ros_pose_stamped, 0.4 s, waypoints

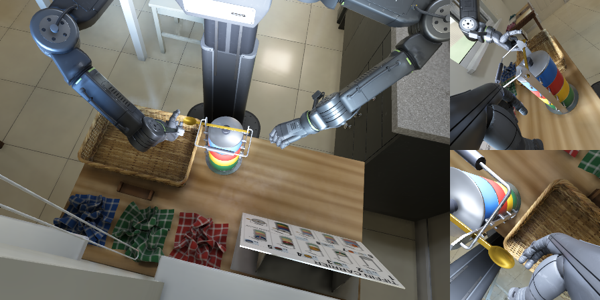R 331 -77 241, -96 8 -27, 27 3 -96, 36, tips 12 15 104, 20 64 106, 6 64 105, -8 34 56, -18 33 50. L 329 252 245, 0 0 -100, -34 94 0, 26, tips 13 -13 105, 13 -66 105, 6 -37 62, -8 -34 56, -18 -33 50. Base. Camera 784 140 1069, -42 -5 -91, -22 98 4
right_pose: {position: {x: 0.3308, y: -0.0766, z: 0.2410}, orientation: {x: -0.574, y: -0.553, z: 0.397, w: 0.456}}
right_gripper: {position: 0.0357}
right_thumb: {thumb_x: 0.0120, thumb_y: 0.0155, thumb_z: 0.1045}
right_index: {index_x: 0.0200, index_y: 0.0638, index_z: 0.1056}
right_middle: {middle_x: 0.0055, middle_y: 0.0638, middle_z: 0.1055}
right_ring: {ring_x: -0.0084, ring_y: 0.0337, ring_z: 0.0556}
right_little: {little_x: -0.0183, little_y: 0.0332, little_z: 0.0497}
left_pose: {position: {x: 0.3294, y: 0.2520, z: 0.2453}, orientation: {x: 0.174, y: -0.985, z: -0.001, w: 0.001}}
left_gripper: {position: 0.0256}
left_thumb: {thumb_x: 0.0130, thumb_y: -0.0132, thumb_z: 0.1045}
left_index: {index_x: 0.0128, index_y: -0.0661, index_z: 0.1053}
left_middle: {middle_x: 0.0055, middle_y: -0.0366, middle_z: 0.0621}
left_ring: {ring_x: -0.0083, ring_y: -0.0335, ring_z: 0.0556}
left_little: {little_x: -0.0177, little_y: -0.0331, little_z: 0.0496}
base: {forward: 0.0000, left: 0.0000, turn_left: 0.000}

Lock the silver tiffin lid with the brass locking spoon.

right_pose: {position: {x: 0.3303, y: -0.0794, z: 0.2404}, orientation: {x: -0.573, y: -0.553, z: 0.398, w: 0.455}}
right_gripper: {position: 0.0306}
right_thumb: {thumb_x: 0.0124, thumb_y: 0.0198, thumb_z: 0.1040}
right_index: {index_x: 0.0200, index_y: 0.0604, index_z: 0.1051}
right_middle: {middle_x: 0.0055, middle_y: 0.0615, middle_z: 0.1050}
right_ring: {ring_x: -0.0084, ring_y: 0.0336, ring_z: 0.0555}
right_little: {little_x: -0.0179, little_y: 0.0333, little_z: 0.0490}
left_pose: {position: {x: 0.3295, y: 0.2522, z: 0.2453}, orientation: {x: 0.174, y: -0.985, z: -0.001, w: 0.001}}
left_gripper: {position: 0.0255}
left_thumb: {thumb_x: 0.0130, thumb_y: -0.0133, thumb_z: 0.1045}
left_middle: {middle_x: 0.0055, middle_y: -0.0366, middle_z: 0.0622}
left_ring: {ring_x: -0.0084, ring_y: -0.0334, ring_z: 0.0556}
left_little: {little_x: -0.0175, little_y: -0.0332, little_z: 0.0497}
